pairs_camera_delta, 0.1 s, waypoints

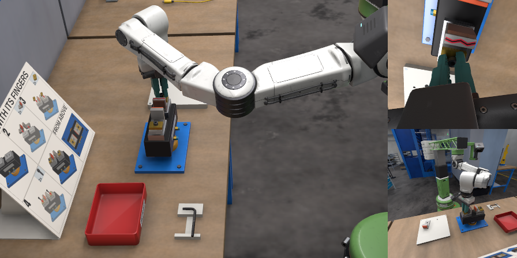R -94 -104 1683, 8 78 62, -94 26 -20, 12. Base. Camera 1117, -8 -78 -62

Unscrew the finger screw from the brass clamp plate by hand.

position x=-2 y=-2 z=-2 rotation rx=-0.3 ry=-2.1 rz=-1.5 grip=-12 | base forward=+0 left=+0 turn_left=+0.0
